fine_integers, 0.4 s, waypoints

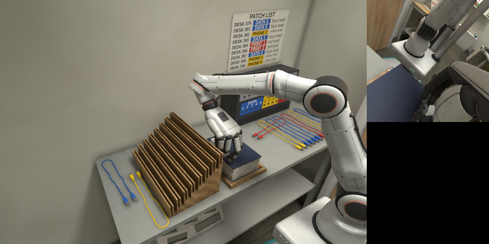R 447 232 126, -3 -1 -100, -98 -21 3, 33, tips 21 39 177, 34 93 178, 9 93 178, -15 59 91, -31 57 82. Base. Camera -99 695 705, 76 -37 -53, -45 -89 -1
44715,23169,12576,24233,-19606,-296,3271,2112,3917,17651,3355,9338,17801,853,9299,17820,-1463,5873,9143,-3100,5666,8209,0,0,0

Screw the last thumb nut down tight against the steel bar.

44626,23265,12484,30007,-8119,-71,3305,2125,3879,17638,3350,9328,17802,852,9320,17828,-1454,5773,9307,-3006,5560,8430,-7,-6,-3
